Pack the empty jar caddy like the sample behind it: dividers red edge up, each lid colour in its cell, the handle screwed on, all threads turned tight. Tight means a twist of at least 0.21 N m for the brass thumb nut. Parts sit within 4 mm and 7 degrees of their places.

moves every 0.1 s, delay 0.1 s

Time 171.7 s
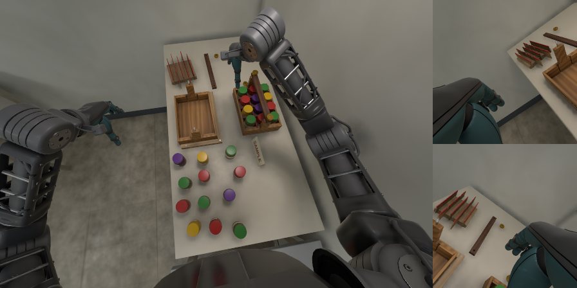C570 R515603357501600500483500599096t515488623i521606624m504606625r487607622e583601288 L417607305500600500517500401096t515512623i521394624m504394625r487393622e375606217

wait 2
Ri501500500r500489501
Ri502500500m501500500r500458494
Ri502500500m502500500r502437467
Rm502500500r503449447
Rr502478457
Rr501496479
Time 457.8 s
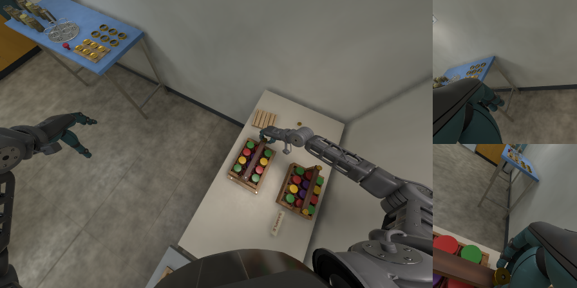C569 R573692332500600500428500569023t514526625i524563626m506564626r490541566e636603250 L400606300500600500518500402096t515512623i521394624m504394625r487393622e374600201

R500500499500505500500t503528490i498490496m499490495r500500497
R499500500500511500500t504534486i498485494m499485493
R499500500500520500500t504532487r500500497e496516483
R499500500500528500500r500500497
R500500501500533500500e484533472
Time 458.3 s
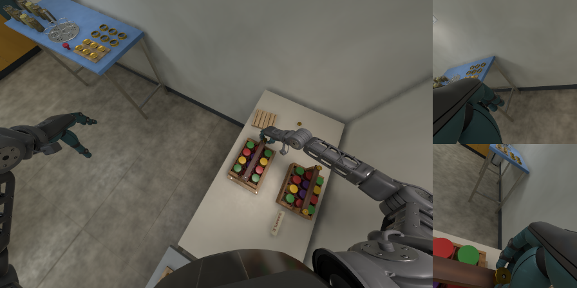C569 R573692332500600500440500580018t513530624i524562625m506563625r490541563e635606247 L400606300500600500518500402096t515512623i521394624m504394625r487393622e374600201

R500499501500534500500t508531487r500500497
R501499501500534500500
R501499501500534500500
R501499501500534500500t510531487r500501497
R501499501500532500500
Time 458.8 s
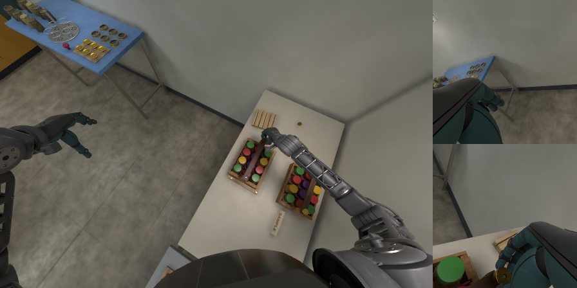C569 R572692332499600500501500600017t511531623i525562624m506563625r490541559e620627233 L400606300500600500518500402096t515512623i521394624m504394625r487393622e374600201

R501499500500521499500
Rt511531487i496486495r500501499
hold
hold
R502498501500508500500t513531488m499485493r500501500
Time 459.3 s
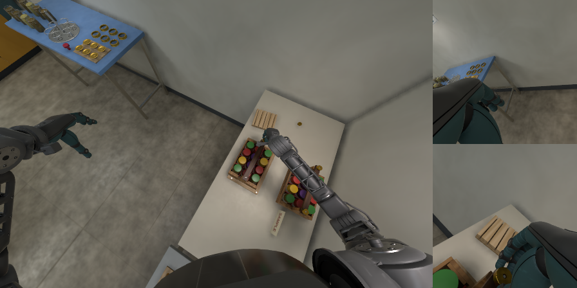C569 R572692332500600500525500597017t510531623i525562625m506564625r490542556e614632231 L400606300500600500518500402096t515512623i521394624m504394625r487393622e374600201

R502498501500516500500
R501498501500519500500
R499498501500518500500t513531487i497483494
R499498501500511500500
R498498502500504500500i496482493m501491496
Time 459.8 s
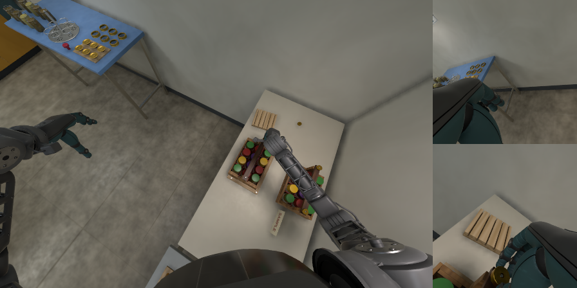C569 R573691332500600500550500587014t511532624i525563625m505559623r490543556e606637231 L400606300500600500518500402096t515512623i521394624m504394625r487393622e374600201

hold
hold
R497498502500506501500
R497498502500512501500t514531486m500493497
R497498502500514500500
